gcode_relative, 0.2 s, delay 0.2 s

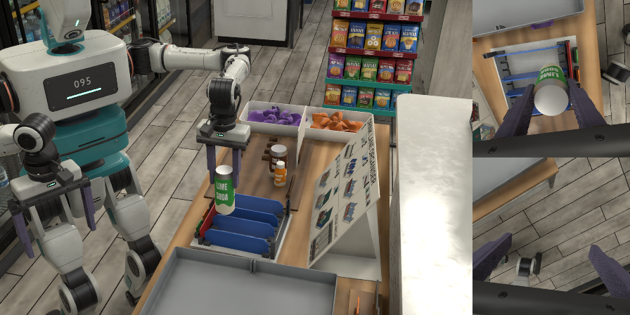R 518 -245 238, 0 0 -100, 0 -100 0, 128. L 522 195 197, -1 1 -100, -83 -56 0, 52. Base. Camera 1419 -470 968, -67 52 -53, 62 78 -1

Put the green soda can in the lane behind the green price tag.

T2 G91 G1 X0.3 Y-1.7 Z-2.3 A0.0 B0.0 C0.0 S39.5
